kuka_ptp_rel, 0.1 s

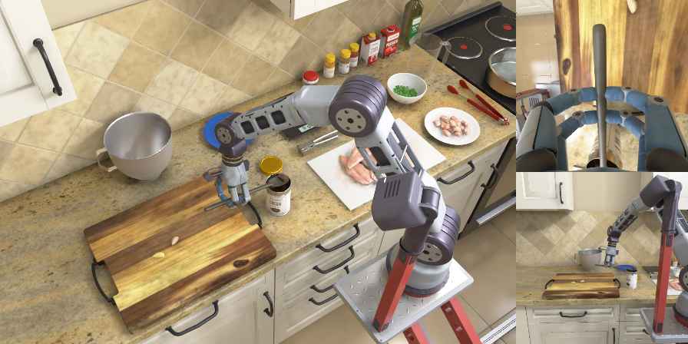R joints -33 30 98 17 56 22, 681 355 144, -17 17 -97, 99 4 -17, 5, tips 18 -11 128, 18 10 129, -18 10 128, -18 -11 128. Torso joints 472. Base. Camera -145 748 1339, 56 -33 -76, -52 -85 -2

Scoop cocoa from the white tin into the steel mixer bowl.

PTP_REL {A1 -0.94, A2 1.38, A3 -1.62, A4 -2.35, A5 1.55, A6 2.64}
GRIP(0.0)
